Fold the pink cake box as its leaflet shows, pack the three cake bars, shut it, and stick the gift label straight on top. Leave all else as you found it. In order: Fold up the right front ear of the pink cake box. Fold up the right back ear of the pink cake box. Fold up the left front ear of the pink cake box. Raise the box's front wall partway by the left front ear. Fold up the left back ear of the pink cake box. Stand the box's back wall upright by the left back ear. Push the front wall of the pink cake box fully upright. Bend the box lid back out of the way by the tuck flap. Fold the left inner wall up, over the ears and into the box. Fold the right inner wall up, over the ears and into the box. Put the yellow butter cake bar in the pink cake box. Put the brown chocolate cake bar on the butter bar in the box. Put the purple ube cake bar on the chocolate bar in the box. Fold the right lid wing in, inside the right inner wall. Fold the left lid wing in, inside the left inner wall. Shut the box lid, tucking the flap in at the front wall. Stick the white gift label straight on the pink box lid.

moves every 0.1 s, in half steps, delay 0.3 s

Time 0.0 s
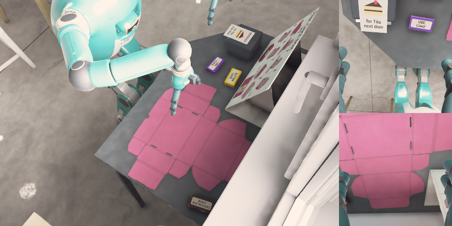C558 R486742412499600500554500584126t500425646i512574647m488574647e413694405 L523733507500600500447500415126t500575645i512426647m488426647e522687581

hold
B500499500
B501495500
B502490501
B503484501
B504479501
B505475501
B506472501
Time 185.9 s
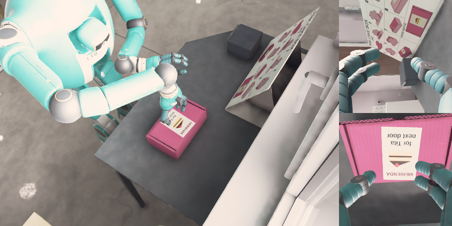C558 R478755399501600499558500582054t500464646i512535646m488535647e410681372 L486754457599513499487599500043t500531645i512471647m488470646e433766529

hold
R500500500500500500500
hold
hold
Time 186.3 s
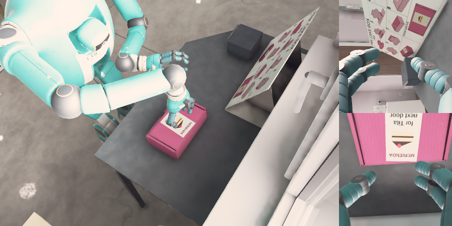C558 R482750395500600500558500582054t500464646i512535646m488535647e411680373 L486754457599512499488599500043t500531645i512470647m488470646e433766530

hold
hold
hold
hold
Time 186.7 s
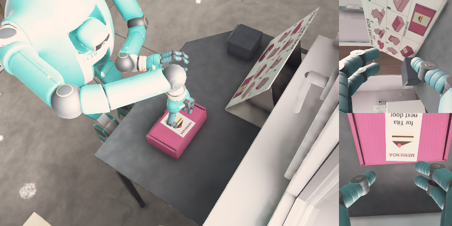C558 R482750395500600500558500582054t500464646i512535646m488535647e411680373 L486754457599512499488599500043t500531645i512470647m488470646e433766530

hold
hold
hold
hold
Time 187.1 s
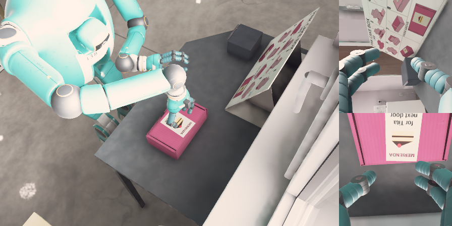C558 R482750395500600500558500582054t500464646i512535646m488535647e411680373 L486754457599512499488599500043t500531645i512470647m488470646e433766530

done
